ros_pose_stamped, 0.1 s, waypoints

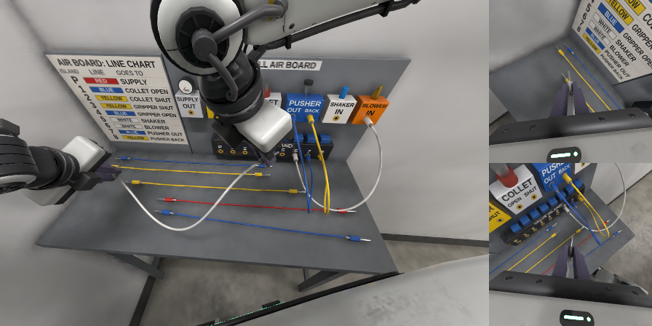R 379 -119 236, 24 -38 -89, -90 -44 -6, 13. L 512 269 130, 62 7 -79, 56 -74 37, 13. Base. Head -13 47. Camera 147 -18 484, 66 -16 -73, -23 -97 0
right_pose: {position: {x: 0.3794, y: -0.1191, z: 0.2363}, orientation: {x: 0.822, y: -0.520, z: 0.210, w: 0.097}}
right_gripper: {position: 0.0131}
left_pose: {position: {x: 0.5123, y: 0.2689, z: 0.1300}, orientation: {x: 0.877, y: 0.351, z: 0.316, w: 0.087}}
left_gripper: {position: 0.0135}
base: {forward: 0.0000, left: 0.0000, turn_left: 0.000}
head: {pan: -0.231, tilt: 0.822}

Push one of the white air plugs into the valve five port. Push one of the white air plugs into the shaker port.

right_pose: {position: {x: 0.3937, y: -0.1424, z: 0.2515}, orientation: {x: 0.855, y: -0.462, z: 0.222, w: 0.080}}
right_gripper: {position: 0.0001}
left_pose: {position: {x: 0.5150, y: 0.2205, z: 0.1287}, orientation: {x: 0.885, y: 0.302, z: 0.319, w: 0.152}}
left_gripper: {position: 0.0000}
base: {forward: 0.0007, left: -0.0003, turn_left: 0.001}
head: {pan: -0.231, tilt: 0.816}
